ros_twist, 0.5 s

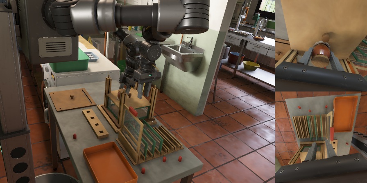R 389 -296 307, 0 0 -100, -100 -8 0, 30. L 462 -23 157, -24 2 -97, -8 -100 0, 55. Base. Camera -183 -975 762, 56 70 -45, 81 -57 12

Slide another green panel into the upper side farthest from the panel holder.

right_twist: {linear: {x: 0.021, y: -0.013, z: -0.036}, angular: {x: -0.06, y: -0.01, z: -0.03}}
right_gripper: {position: 0.030}
left_twist: {linear: {x: 0.000, y: 0.001, z: 0.049}, angular: {x: 0.00, y: 0.00, z: 0.01}}
left_gripper: {position: 0.069}
cmd_vel: {linear: {x: 0.000, y: 0.000}, angular: {z: 0.000}}
